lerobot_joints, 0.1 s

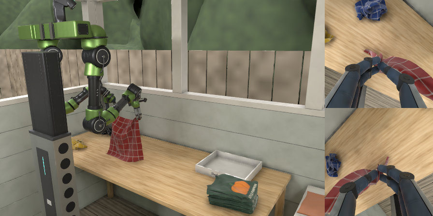R joints 5 -13 134 35 -86 124, 434 -183 1139, 23 0 -97, -54 -83 -13, 0, tips 0 -10 146, 12 6 147, -12 6 147. L joints -18 -10 131 24 -80 135, 434 69 1136, 22 0 -98, 44 -89 10, 0, tips 0 6 146, 12 -5 147, -12 -5 147. Torso joints 835. Base. Camera -890 -1408 1659, 77 59 -25, 60 -80 -2
{"right_j1.pos": 4.6, "right_j2.pos": -13.2, "right_j3.pos": 134.1, "right_j4.pos": 35.2, "right_j5.pos": -85.8, "right_j6.pos": 123.9, "right_grip.pos": 0, "right_thumb_x.pos": 0.0, "right_thumb_y.pos": -10.2, "right_thumb_z.pos": 145.6, "right_index_x.pos": 11.5, "right_index_y.pos": 6.4, "right_index_z.pos": 146.6, "right_middle_x.pos": -11.5, "right_middle_y.pos": 5.9, "right_middle_z.pos": 146.9, "left_j1.pos": -18.0, "left_j2.pos": -9.7, "left_j3.pos": 130.8, "left_j4.pos": 24.4, "left_j5.pos": -80.4, "left_j6.pos": 135.5, "left_grip.pos": 0, "left_thumb_x.pos": 0.0, "left_thumb_y.pos": 5.8, "left_thumb_z.pos": 146.4, "left_index_x.pos": 11.5, "left_index_y.pos": -5.0, "left_index_z.pos": 147.4, "left_middle_x.pos": -11.5, "left_middle_y.pos": -4.8, "left_middle_z.pos": 146.9, "t1.pos": 834.9, "forward.pos": 0.0, "left.pos": 0.0, "turn_left.pos": 0.0}

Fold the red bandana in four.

{"right_j1.pos": 8.6, "right_j2.pos": -11.8, "right_j3.pos": 136.3, "right_j4.pos": 37.6, "right_j5.pos": -90.4, "right_j6.pos": 121.8, "right_grip.pos": 0, "right_thumb_x.pos": 0.0, "right_thumb_y.pos": -0.4, "right_thumb_z.pos": 141.7, "right_index_x.pos": 11.5, "right_index_y.pos": -0.9, "right_index_z.pos": 143.7, "right_middle_x.pos": -11.5, "right_middle_y.pos": -1.9, "right_middle_z.pos": 143.4, "left_j1.pos": -21.9, "left_j2.pos": -8.0, "left_j3.pos": 133.0, "left_j4.pos": 21.2, "left_j5.pos": -81.2, "left_j6.pos": 139.7, "left_grip.pos": 0, "left_thumb_x.pos": 0.0, "left_thumb_y.pos": -6.5, "left_thumb_z.pos": 140.7, "left_index_x.pos": 11.5, "left_index_y.pos": 4.4, "left_index_z.pos": 143.5, "left_middle_x.pos": -11.5, "left_middle_y.pos": 2.1, "left_middle_z.pos": 144.1, "t1.pos": 834.9, "forward.pos": 0.0, "left.pos": 0.0, "turn_left.pos": 0.0}
